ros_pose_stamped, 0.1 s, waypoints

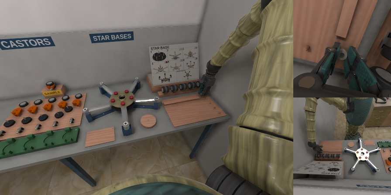R 603 -726 39, 0 0 -100, 99 -17 0, 20. Base. Head -24 42. Camera 127 -35 624, 68 -30 -66, -40 -91 0
pose: {position: {x: 0.6034, y: -0.7265, z: 0.0387}, orientation: {x: 0.764, y: 0.645, z: -0.002, w: 0.001}}
gripper: {position: 0.0203}
base: {forward: 0.0000, left: 0.0000, turn_left: 0.000}
head: {pan: -0.417, tilt: 0.725}

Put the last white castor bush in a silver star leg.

pose: {position: {x: 0.6041, y: -0.7263, z: 0.0398}, orientation: {x: 0.764, y: 0.645, z: -0.002, w: 0.001}}
gripper: {position: 0.0114}
base: {forward: 0.0000, left: 0.0001, turn_left: 0.000}
head: {pan: -0.415, tilt: 0.725}
